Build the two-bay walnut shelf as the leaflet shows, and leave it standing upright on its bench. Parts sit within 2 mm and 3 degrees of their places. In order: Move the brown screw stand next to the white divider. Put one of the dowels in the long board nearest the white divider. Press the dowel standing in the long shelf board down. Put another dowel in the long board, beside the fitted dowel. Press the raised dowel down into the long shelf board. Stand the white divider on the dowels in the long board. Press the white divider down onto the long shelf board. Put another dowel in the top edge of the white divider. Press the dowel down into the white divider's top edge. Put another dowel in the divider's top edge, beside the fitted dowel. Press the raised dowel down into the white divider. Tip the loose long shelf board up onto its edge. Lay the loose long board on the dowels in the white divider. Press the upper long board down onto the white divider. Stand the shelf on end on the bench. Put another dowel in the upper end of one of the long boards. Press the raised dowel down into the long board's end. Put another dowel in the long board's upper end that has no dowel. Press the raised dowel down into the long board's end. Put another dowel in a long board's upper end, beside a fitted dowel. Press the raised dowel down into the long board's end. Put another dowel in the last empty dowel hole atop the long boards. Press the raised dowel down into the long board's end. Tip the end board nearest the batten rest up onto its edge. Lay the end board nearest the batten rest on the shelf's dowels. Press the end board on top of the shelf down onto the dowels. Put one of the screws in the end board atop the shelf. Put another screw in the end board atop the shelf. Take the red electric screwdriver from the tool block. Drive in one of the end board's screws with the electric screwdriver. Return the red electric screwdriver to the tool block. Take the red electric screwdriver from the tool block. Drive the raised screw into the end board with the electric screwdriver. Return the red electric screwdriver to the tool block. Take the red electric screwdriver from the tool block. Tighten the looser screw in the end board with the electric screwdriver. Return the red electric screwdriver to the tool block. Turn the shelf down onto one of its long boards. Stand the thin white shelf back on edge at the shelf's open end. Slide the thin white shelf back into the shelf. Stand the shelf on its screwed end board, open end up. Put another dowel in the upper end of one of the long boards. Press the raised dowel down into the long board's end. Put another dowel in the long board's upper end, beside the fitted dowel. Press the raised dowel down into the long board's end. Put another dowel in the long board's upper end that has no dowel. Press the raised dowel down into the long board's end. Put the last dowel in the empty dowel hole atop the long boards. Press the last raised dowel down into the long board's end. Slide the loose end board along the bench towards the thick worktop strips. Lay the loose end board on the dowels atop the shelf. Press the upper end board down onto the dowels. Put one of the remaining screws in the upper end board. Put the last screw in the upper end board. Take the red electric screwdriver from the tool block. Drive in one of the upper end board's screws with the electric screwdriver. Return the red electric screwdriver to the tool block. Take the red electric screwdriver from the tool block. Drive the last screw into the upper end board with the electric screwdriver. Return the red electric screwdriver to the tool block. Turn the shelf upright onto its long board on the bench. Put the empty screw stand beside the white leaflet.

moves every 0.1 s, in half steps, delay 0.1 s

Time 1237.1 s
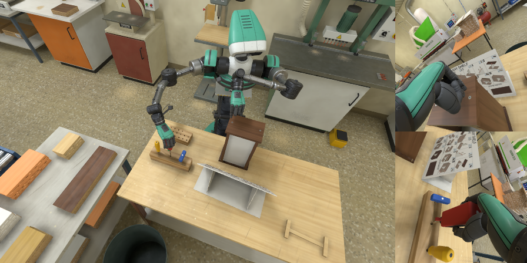C552 R466745414488598486571499430033t516525624i522578626m504568624r488565621l472569609e463707517 L557703432498595469505531595000t521456580i518452625m506457574r490460566l478461560e642686471

hold
hold
R502496500
hold
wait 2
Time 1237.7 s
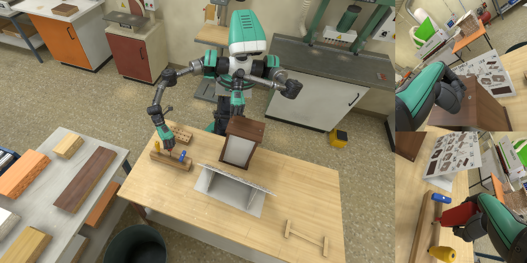C552 R466746414488598486571499430033t516525624i522578626m504568624r488565621l472569609e463708517 L557703432498595469505531595000t521456580i518452625m506457574r490460566l478461560e642686471

hold
R500496500
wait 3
R500512502
R502526502
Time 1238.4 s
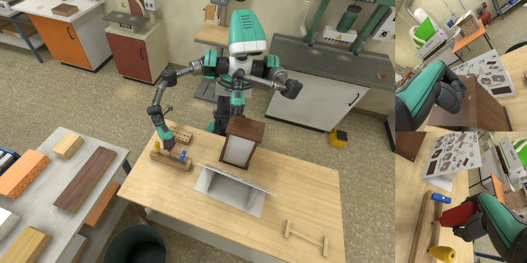C552 R466747413488598486571499430033t516525624i522578626m504568624r488565621l472569609e463708517 L557703432498595469505531595000t521456580i518452625m506457574r490460566l478461560e642686471

R502536502
R500536500
R500538500e501506504
R502534500
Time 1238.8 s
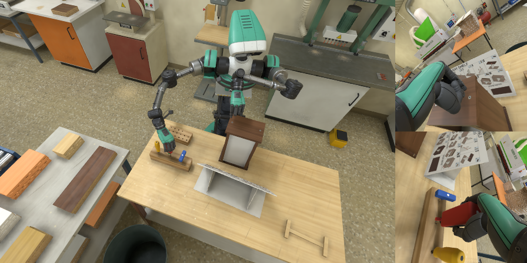C552 R466756413488598486571499430033t516525624i522578626m504568624r488565621l472569609e463710517 L557703432498595469505531595000t521456580i518452625m506457574r490460566l478461560e642686471

R502518502
R502506502
Rt500513497r500499500
hold
R502498500t500510498i498486498m501502501
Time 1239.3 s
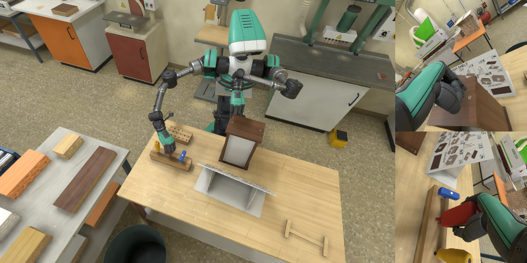C552 R466759413488598486571499430033t516525624i522578626m504568624r488565621l472569609e463711517 L557703432498595469505531595000t521456580i518452625m506457574r490460566l478461560e642686471

R502498498t500503499i499495499m500501500r500501500
R504500497t500499500i500501500l500501500
Rt500499500i500501500m500502500r500502500l500502500
Rt500499500i500502500m500503500r500503500l500503500
Rt500498500i500502500m500503500r500503500l500503500
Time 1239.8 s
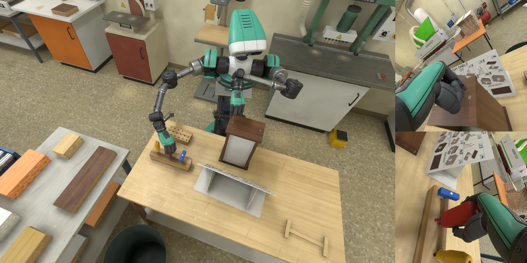C552 R467759413488598486571499430037t516522624i523580626m503569624r488566621l472570609e464711517 L557703432498595469505531595000t521456580i518452625m506457574r490460566l478461560e642686471

Rt500493500i499505500m500508501r500508500l500507500
Rt500488500i499507500m500511501r500515500l500513500
Rt500490500i499504499
Rt500495500i499500499m501506500l500507500
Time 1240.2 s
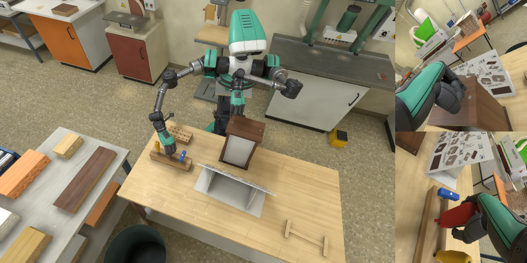C552 R467759413488598486571499430054t515514624i522586626m503579625r488578621l472581610e464711517 L557703432498595469505531595000t521456580i518452625m506457574r490460566l478461560e642686471

R500496502i499496499
R500480502r500501501
R500460500i500498500
R502442500
